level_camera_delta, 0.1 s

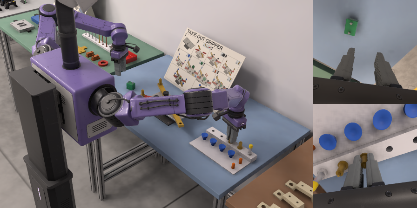R 331 1042 1290, 0 100 0, -50 0 87, 12. L -169 967 1727, 0 100 0, -41 0 -91, 40. Base. Camera 1938, 1 56 83, 100 -1 0

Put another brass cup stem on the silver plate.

R500487500500500500488 L500500500 B500500500
